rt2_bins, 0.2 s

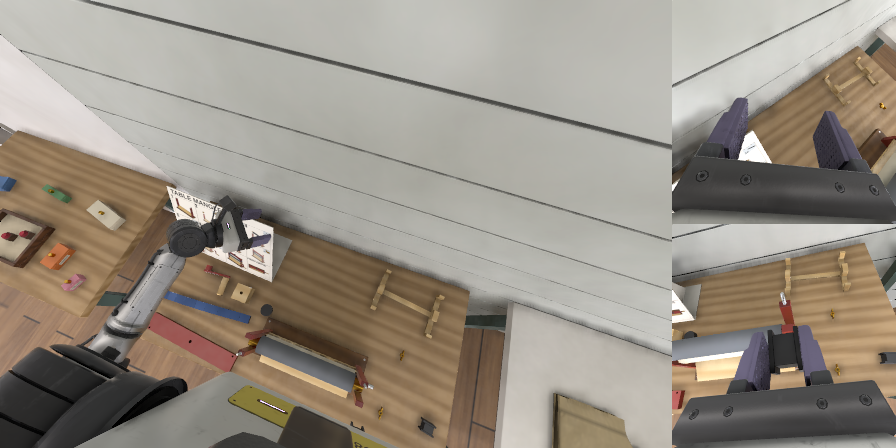R -18 -109 336, 85 1 -53, 1 -100 0, 31. L 356 292 391, 60 -61 -52, -71 -70 0, 70. Base. Camera 212 19 1002, 34 13 -93, 35 -94 0

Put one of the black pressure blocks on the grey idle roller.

0 156 128 126 128 128 128 187 128 128 128 128 128 128 66 128 128 128
